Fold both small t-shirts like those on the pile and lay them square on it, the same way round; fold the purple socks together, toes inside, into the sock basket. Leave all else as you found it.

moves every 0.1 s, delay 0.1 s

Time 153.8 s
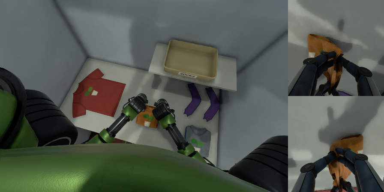C566 R527716315495600502468500405000t500492643i512506646m488508646e567652222 L500716322509600498520500598001t500511644i512492646m488492646e435651242

hold
hold
hold
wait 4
R499492495 L498492495
R498484490 L497484490
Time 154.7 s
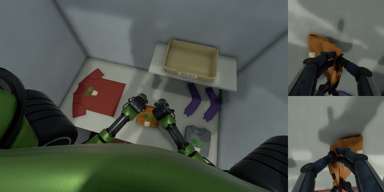C566 R527716314495600502468500405000t500492643i512506646m488508646e567652222 L500716322508600498520500598001t500511644i512492646m488492646e435651242

R496475486 L496475486
R496468484 L496469484
R496463486 L497463487
R498460489 L497459489
R498457493 L498457493
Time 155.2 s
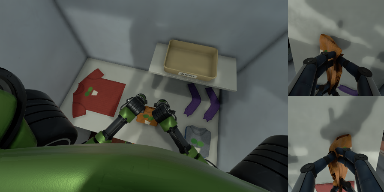C566 R526703309495600502469500405000t500492643i512506646m488508646e570651219 L499703317509600498520500598001t500511644i512492646m488492646e431650239

R499456496 L499456495
R499457497 L499457497
R499459498 L499459498
R499463498 L500463498
R500468498 L500468498
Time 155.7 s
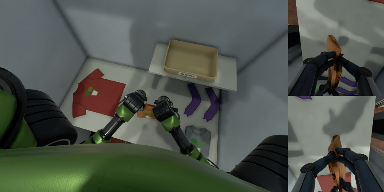C566 R526686308495600502469500405000t500493643i512506646m488508646e569652221 L498686316509600498520500598001t500511644i512492646m488492646e431650239

R500479498 L500479499
L500489499
hold
hold
hold
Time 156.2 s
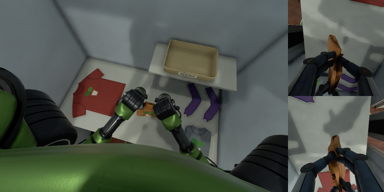C566 R526681308495600502469500405000t500493643i512506646m488507646e569652222 L498681316508600498520500598001t500511644i512492646m488492646e433650241

hold
B499499501
B491494501
B479485500
B467476500
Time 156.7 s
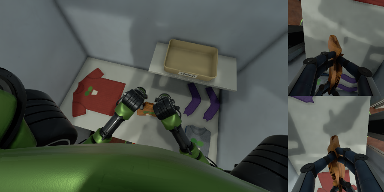C567 R526681306495600501468499405000t500493643i512506646m488507646e570652219 L499681314509600497520501598001t500511644i512492646m488492646e434650237

B459469500
B454466500
B454466500
R500500502 B459470500
B469476500
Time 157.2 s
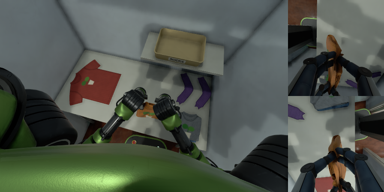C566 R525681309495600502469500405000t500493643i512506646m488507646e567652225 L498681317508600499520500598001t500511644i512492646m488492646e431651243

B481485500
hold
hold
hold
hold
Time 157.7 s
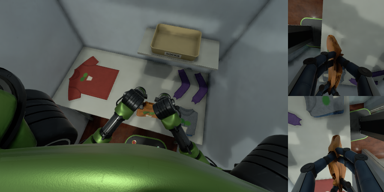C566 R526681308495600501468500405000t500493643i512506646m488507646e569652222 L498681316509600498520500598001t500511644i512492646m488492646e433650240

hold
hold
hold
hold
hold
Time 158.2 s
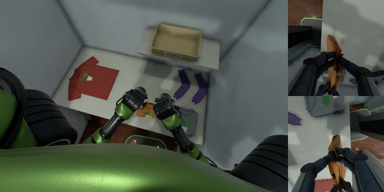C566 R525681308495600502468500405000t500493643i512506646m488507646e568652223 L498681316508600498520500598001t500511644i512492646m488492646e432651241

hold
hold
hold
hold
hold
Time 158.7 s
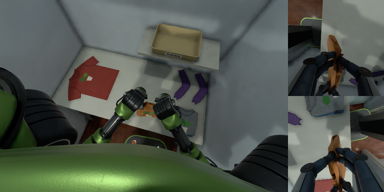C566 R526681308495600502468500405000t500493643i512506646m488507646e569652222 L498681316508600498520500598001t500511644i512492646m488492646e433650241

hold
hold
hold
hold
hold
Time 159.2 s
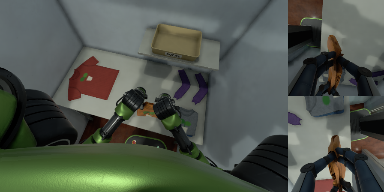C566 R526681308495600502468500405000t500493643i512506646m488507646e569652222 L499681316508600498520500598001t500511644i512492646m488492646e433650241

hold
R507500497 L507500497
R514500495500501500500 L514500495
R522500493500502500500 L522499492
R528499492 L527499491500499500500
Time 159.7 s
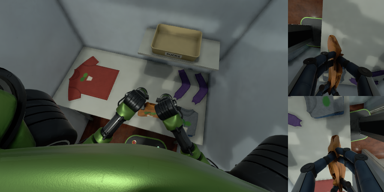C566 R529681307495600501468500405000t500493643i512506646m488507646e570651219 L502681315508600498520500598001t500511644i512492646m488492646e433651243

R533499491500502500500 L532499489
R536499490500503501500 L535500488
R537500489 L537499487500499499500
R539500488501503500500 L538499487
R540500488501503500500 L539499486
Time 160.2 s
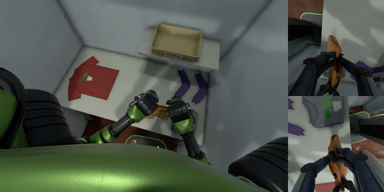C566 R543681303494600501465499406000t500493643i512506646m488507646e569648208 L516681310509600498518500598001t500511644i512492646m488492646e438653251

R540500488501503500500 L539500486499499499500
R539500489500503500500 L539500486
R537500489500503500500 L537500487
R535499490500503500500 L535499488
R533499491 L532499489500499500500
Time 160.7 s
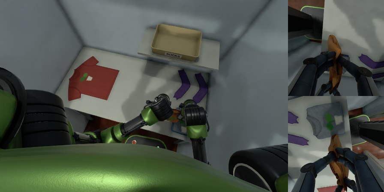C566 R558681299493600502461499408000t500493643i512506646m488507646e561645198 L531681305509600498518501598001t500511644i512492646m488492646e448654258

R529499492500502499500 L528499491
R524500493500502499500 L524499492500499499500
R516500495 L515500494
hold
hold
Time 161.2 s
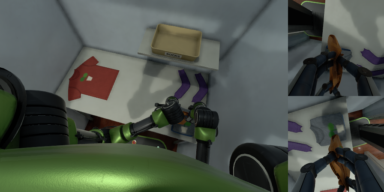C566 R568681297493600502459499409000t500493643i512506646m488507646e552644196 L540681302510599498516501599001t500511644i512492646m488492646e454654260

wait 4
L499499500
R499499500
hold
hold
hold
R499500500500500501500
hold
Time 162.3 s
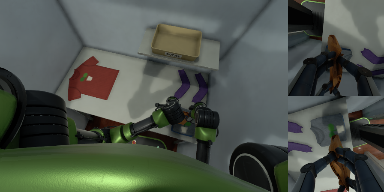C566 R568681297494600502459499409000t500493643i512506646m488507646e552644196 L540681302510599498517501599001t500511644i512492646m488492646e454654260

B501498498
B501495495
L500500500 B500493493
B499491493
B500490492
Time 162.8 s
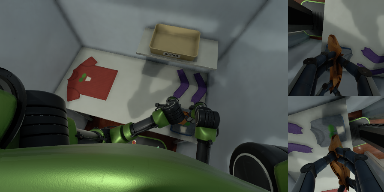C566 R568681297493600502459499409000t500493643i512506646m488507646e553644196 L540681302510599498517501599001t500511644i512492646m488492646e455654260

R500499498 B500490492
B500491492
B500492493
B500494494
hold
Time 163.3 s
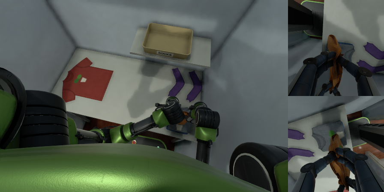C566 R567681297493600502459499409000t500493643i512506646m488507646e552644196 L540681302510599498517501599001t500511644i512492646m488492646e455654260

hold
hold
hold
hold
hold
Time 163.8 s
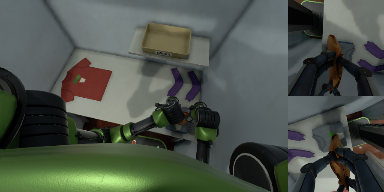C566 R568681297493600502459499409000t500493643i512506646m488507646e552644196 L540681302510599498517501599001t500511644i512492646m488492646e455654260

hold
hold
hold
hold
hold
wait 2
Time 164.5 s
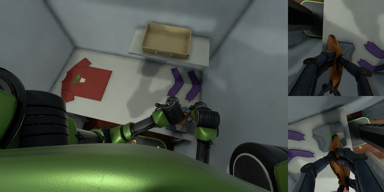C566 R568681297493600502459499409000t500493643i512506646m488507646e552644196 L540681302510599498517501599001t500511644i512492646m488492646e454654260

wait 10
R504500496500501500500 L504500496500501500500
R509500492500502500500 L509500492
R514500487500504499500 L514500488500502499500
R517501485499505499500 L517501486500503499500
R518502484499506499500 L517503485500504499500
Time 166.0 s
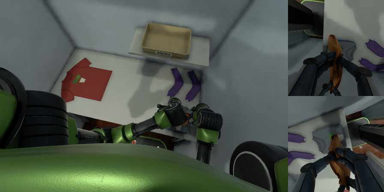C566 R571681293493600502456499410000t500493643i512506646m488507646e548643194 L544681300511599498518501598001t500510644i512492646m488492646e457653260

R517504485499506499500 L517504485500504499500
R515505486500506499500 L515505487501504499500
R512506487499506499500 L512506488501504499500
R509507490499506499500 L508507491500504499500
R505508493499505499500 L505508493500503499500m500522489
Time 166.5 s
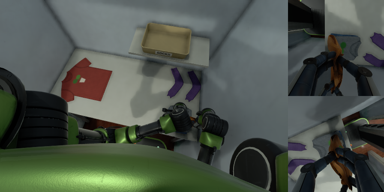C566 R577684288494600501448498414000t500493643i512506646m488507646e541641193 L550684295511599498524500597001t500510644i512492646m488492646e459653261

R502511495500504499500 L502511495
R500514496 L500514496
R500515498 L499515498
R499514499 L498514499
R499510499 L498510499
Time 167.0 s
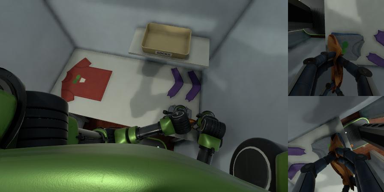C566 R578689287495600501446498416000t500493643i512506646m488508646e540640192 L551689293512599497525500597001t500510644i512492646m488492646e458653260

L499505500
hold
R500500500
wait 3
R500504499 L500504501
R500509498 L501508503
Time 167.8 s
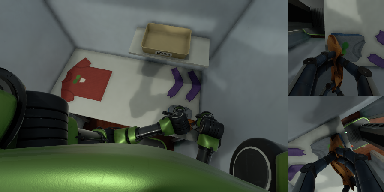C566 R578690287495600501446498416000t500493643i512506646m488508646e540640191 L551690293512599497525500597001t500510644i512492646m488492646e457653260

R500513498 L501512506
R500514500 L502513509
R501514506 L502513512
R503513512 L503513514
R504512519 L504513518
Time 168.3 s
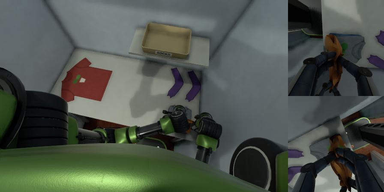C566 R579696288495600501446498416000t500493643i512506646m488507646e540640192 L552695297512599497525500597001t500510644i512492646m488492646e458653261

R505511524 L504513520
R505512525 L504514521501500499500
R505514525502500499500 L504515521502500499500
R505515523 L503517520503500499500
R504517522503500499500 L503517520503500499500
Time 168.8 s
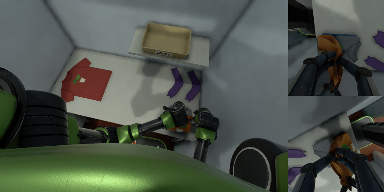C566 R580700296495600501446499416000t500493643i512506646m488507646e544644199 L553700303512599498525499597001t500510644i512492646m488492646e460653262

R504518520503500499500 L503518519504500499500
R504519520504500499500 L503519518504500499500
R504520519505500499500 L503520517504500499500
R504520518505500499500 L503521516505500499500
R503520516506500499500 L503521514506500498500
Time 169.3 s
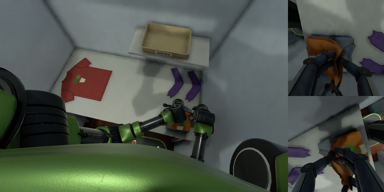C566 R583709305496600507446504416000t500493643i512506646m488507646e547648206 L555709312513599503526494597001t500510644i512492646m488493646e463653263

R503520514506500499500 L502521513506500498500
R502520512506500498500 L502520511506500498500
R502520510506500498500 L501519510506500499500
R501519509506500498500 L501519508506500499500
R501518508506500499500 L501518507506500499500
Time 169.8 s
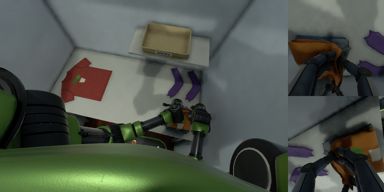C566 R584717311498599514446511417000t500493643i512506646m488507646e548649208 L557717318515598510525486596001t500511644i512492646m488493646e464652264

R501516506506500499500 L501516505506500498500
R501514504506500499500 L500513504505500498500
R500509502 L499509502
hold
L499502500501500500500
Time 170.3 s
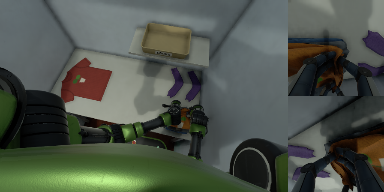C566 R584723314499598521446518417000t500493643i512506646m488507646e548649209 L557723320517597517525479595001t500511644i512492646m488493646e465652264

hold
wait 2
R500500500
R500500501501501500500 L500499501501500500500
R501501503502501499500 L500500503502500500500
R501501505503501499500 L501500505503500499500
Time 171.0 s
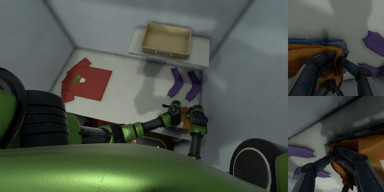C566 R585723314499598522446518418000t500493643i512506646m488507646e548649209 L557723320517597518525479594001t500511644i512492646m488493646e465652264

R501501507504500499500 L501500506504500499500
R501500508504500499500 L501500508505500499500
R501500508505500499500 L501501508505500499500
R502500508504500499500 L501501508504500499500
R501501507504500499500 L501501507504500499500
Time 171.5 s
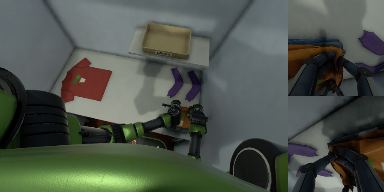C566 R585724317501596527446523419000t500492643i512506646m488507646e548649210 L558724323518596523525473593001t500510644i512492646m488493646e466652265

hold
R500500502
hold
R500500500
hold
hold
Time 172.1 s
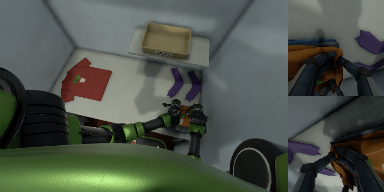C566 R586724319501596529446526420000t500492643i512506646m488507646e549649210 L558724325518595526525470592001t500510644i512493646m488493646e466652265

R501499501t500518489i500484491m500484491 L499499501t500478487i500517491m500517491
R502498502t500500498i500502498m500501498 L499498503t500496496i500500498m500499498
R502497503t500479502i500522501m500521501 L500497504t500518501i500479501m500479501
R502498503t500471503i500528501m500526501 L500497504t500526501i500475501m500476501
R502498503t500469502i500529501m500529501 L501498504t500528502i500472501m500471501
R502498503t500484501i500517500m500517500 L501498504t500515501
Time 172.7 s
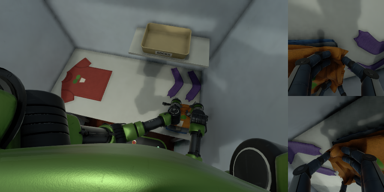C566 R587723320501596530446526420045t500467645i512529646m488530646e549650211 L559723326518595526525470592043t500532645i512472646m488472647e467652265

R502498503t500495500i500511500m500509500 L500498503t500505500i500487500m500485499
R502499503t500501500i500507500m500504500 L500499503i500491500m500490499
R502499503i500506500 L500499503i500493500
R501499503 L500499503
R501498503t500501500 L500499504
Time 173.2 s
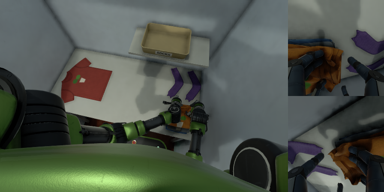C566 R588723321501596529446525420059t500462645i512539646m488539646e549650213 L559723328518595526525470592060t500537645i512461646m488460646e468652266

R501498503i500502501m500499501 L501498504i500498501m500498501
R502498503i500500501 L501498504m500500501
R502499503m500498501 L501498504i500501501m500502501
R502499503i500497500m500498500 L500498504m500503500
R502499504i500497500m500498500 L501498504i500503500m500504500
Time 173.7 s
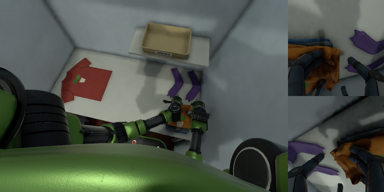C566 R589722323501596529446525420059t500463645i512540647m488538647e549650214 L560722330518595526525470592061t500537645i512459647m488459646e469651267

R502498504i500496500m500498500 L501498504i500504500m500504501
R502498504m500498500 L501498504i500504500m500504501
Ri500497500 Li500504500
Ri500497500 Li500502500m500501500
hold
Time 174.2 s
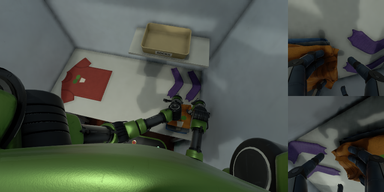C566 R589722324501596529446525420056t500463645i512536647m488536647e550651215 L560722331518595526525470592056t500537645i512464647m488464647e469651267

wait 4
R499499498i500500499 L499500498
hold
Ri500501500
hold
hold
R498492498t500508500i500492500m500491499 L499493497499500500500t500492501i500509500m500509500
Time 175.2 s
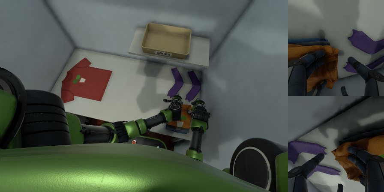C566 R589722324501596529446526420056t500463645i512536647m488536647e550651215 L560722331518595526525470592056t500537645i512464647m488464647e469651267

R496486495499499501500t500512500i500488500m500488500 L499486494498500500500t500488501i500512500m500512500
R494480492498498501500t500512500i500488500m500488500 L498480489498500500500t500488500i500512500m500512500
R493478488497498502500t500507499i500494499m500494499 L497479485497500500500t500492498i500507498m500507498
R491481484496498501500t500502500i500498500m500497500 L496482481496500501500t500497500i500503500m500503500
R489486479495499501500t500507498i500494498m500494498 L495486477495500501500t500492498i500506499m500506499
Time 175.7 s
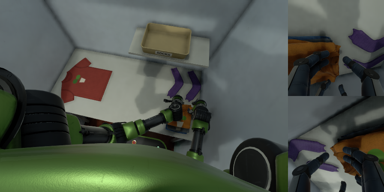C566 R587715321499596527447522418032t500475645i512524646m488524646e548650212 L559715327518596523525473593031t500524645i512477646m488477646e466652265

R487490474495500501500t500515495i500488497m500488497 L493490472494500502500t500486495i500510497m500511497
R486492469494500502500t500502500i500498500m500498500 L492492467494500501500t500501500i500500501m500500501
R486494465494500502500t500495502i500503501m500504501 L491494464494500502500i500497501m500496501
R486496463494500502500i500506502m500507502 L490496462494500502500
R487498462494500501500 L491498462494500502500m500497500
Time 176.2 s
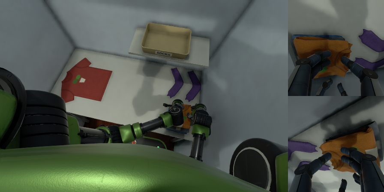C566 R582712309497598519447515416026t500478645i512521646m488521646e546646203 L556712314516598515525481595028t500523645i512478646m488478647e462653262

R489500462494500501500 L491501461493500501500
R490502462494500501500 L491503463494500501500i500499500
R492504464494500502500 L491504465494500501500
R493505470495500501500 L492506470495500501500
R494507476495500501500 L494507476495500501500
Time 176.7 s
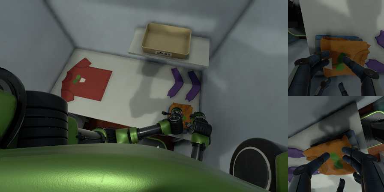C566 R579713294495599511447507415029t500476645i512522646m488523646e541642194 L553713300514599507525489596030t500524645i512477647m488477646e457654260

R496511483 L496511483
R497514488 L497514489
R498512493 L498512493
hold
hold
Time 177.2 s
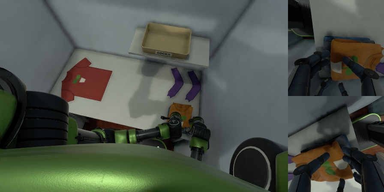C566 R577718289495600508447504415029t500476645i512522646m488523646e540640192 L552718295514599504526492596030t500524645i512477647m488477646e456654260

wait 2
R499503499499500500500 L499503499498500500500
R499506498497500501500 L499506498497500501500
R499510497495500501500 L499510497495500501500
R499513497494500501500 L499513497494500501500
R499515498495500501500 L499515498495500501500
